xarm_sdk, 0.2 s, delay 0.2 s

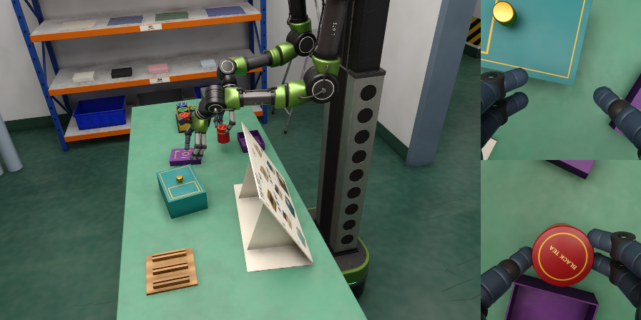R 394 -98 111, 30 8 -95, 35 -94 3, 44, tips 0 -30 144, 12 30 146, -12 31 146. L 545 100 139, 36 11 -93, 29 -96 0, 57, tips 0 38 146, 12 -36 146, -12 -36 146. Base. Camera 591 1314 867, -15 -82 -54, -98 21 -5
right.set_servo_cartesian([393.9, -97.8, 110.8, 178.1, -18.0, 20.9])
right.set_gripper_position(297)
right.move_thumb(0.0, -30.4, 144.5)
right.move_index(11.5, 30.5, 146.1)
right.move_middle(-11.5, 31.1, 146.1)
left.set_servo_cartesian([545.0, 99.8, 138.7, -179.8, -21.9, 17.0])
left.set_gripper_position(381)
left.move_thumb(0.0, 37.6, 145.8)
left.move_index(11.5, -36.1, 146.5)
left.move_middle(-11.5, -36.1, 146.3)
base.move(0.0, 0.0, 0.0)

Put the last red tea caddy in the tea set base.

right.set_servo_cartesian([419.3, -208.7, 149.4, 178.0, -18.6, 1.3])
right.set_gripper_position(197)
right.move_thumb(0.0, -16.2, 140.7)
right.move_index(11.5, 17.6, 143.2)
right.move_middle(-11.5, 17.2, 143.1)
left.set_servo_cartesian([545.0, 99.7, 138.6, -179.8, -21.9, 17.0])
left.set_gripper_position(382)
left.move_index(11.5, -36.4, 146.5)
left.move_middle(-11.5, -36.0, 146.4)
base.move(0.0, -0.1, 0.0)
